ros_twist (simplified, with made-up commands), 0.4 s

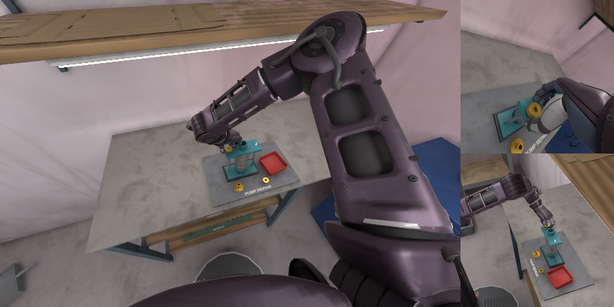R 492 -47 1089, 0 0 -100, 69 -72 0, 33, tips 12 16 104, 20 62 105, 5 62 105, -9 34 56, -18 33 50. Base. Head -7 52. Camera 126 -11 1521, 62 -7 -78, -12 -99 0

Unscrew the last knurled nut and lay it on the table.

twist: {linear: {x: -0.002, y: -0.002, z: 0.001}, angular: {x: 0.00, y: 0.00, z: 0.00}}
gripper: {position: 0.031}
thumb: {thumb_x: 0.001, thumb_y: 0.007, thumb_z: 0.000}
index: {index_x: 0.000, index_y: -0.006, index_z: 0.001}
middle: {middle_x: 0.000, middle_y: -0.005, middle_z: 0.000}
ring: {ring_x: 0.000, ring_y: 0.000, ring_z: 0.000}
little: {little_x: 0.000, little_y: 0.000, little_z: 0.000}
cmd_vel: {linear: {x: 0.000, y: 0.000}, angular: {z: 0.000}}
head: {pan: 0.00, tilt: 0.00}
